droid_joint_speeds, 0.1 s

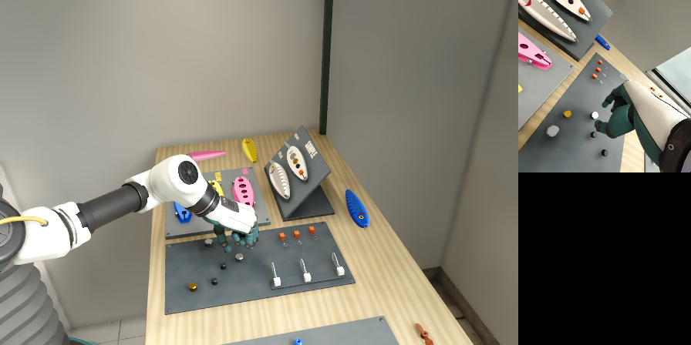R joints -14 46 94 13 -57 62, 368 -546 44, 0 0 -100, 70 -72 0, 18, tips 15 24 124, 15 70 125, 7 44 74, -10 40 66, -21 39 59. Torso joints 430. Base. Camera -148 -978 646, 69 49 -53, 56 -83 -4

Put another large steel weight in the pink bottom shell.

[0.12, -0.19, -0.24, -0.10, 0.13, -0.14, 0.82, 0.000, 0.000, 0.000, 0.000, 0.000, 0.000, 0.000, 0.000, 0.000, 0.000, 0.000, 0.000, 0.000, 0.000, 0.000, 0.000, 0.000, 0.000, 0.00]
